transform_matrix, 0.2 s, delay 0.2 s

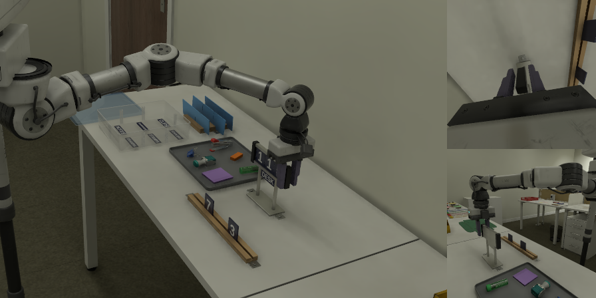R 867 45 114, 0 1 -100, -90 -43 0, 29. Camera 571 -1237 846, 9 89 -45, 100 -7 7
matrix: 0.432 -0.902 0.002 0.867 -0.902 -0.432 0.005 0.045 -0.004 -0.004 -1.000 0.114; gripper: 0.029

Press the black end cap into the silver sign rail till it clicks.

matrix: 0.432 -0.902 0.001 0.869 -0.902 -0.432 0.006 0.039 -0.005 -0.004 -1.000 0.116; gripper: 0.040
